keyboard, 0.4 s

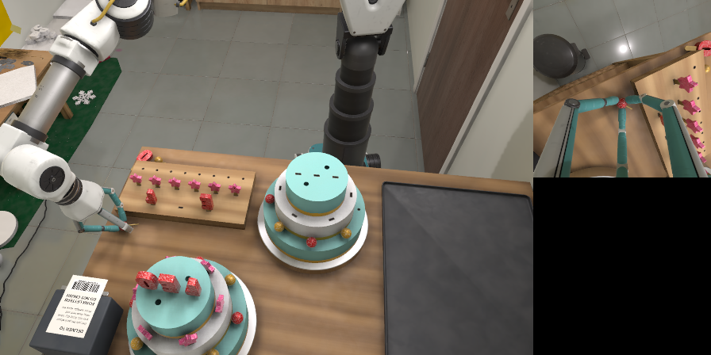R -378 799 482, 13 97 21, 87 -21 45, 15, tips 0 -14 198, 12 7 199, -12 7 199. Base. Camera 1638, -3 79 61, 100 4 0

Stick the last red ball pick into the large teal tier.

> d18 r49 s8 k1 j2 x15
